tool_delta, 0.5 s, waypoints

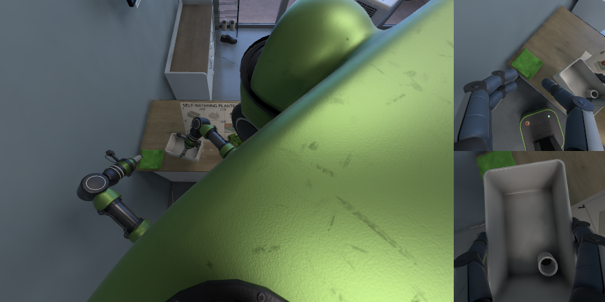R -260 882 366, -48 87 11, 27 3 96, 126, tips 0 -76 144, 12 69 148, -12 72 146. L -455 695 211, -32 82 48, 82 0 57, 40, tips 0 29 145, 12 -28 146, -12 -28 146. Base. Head -55 69. Camera 1045, 0 94 35, 100 0 0

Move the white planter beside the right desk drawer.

R615505333478501533489t500526507i500475505m500484505 L500500500500500500501t500500500i500500500m500500500
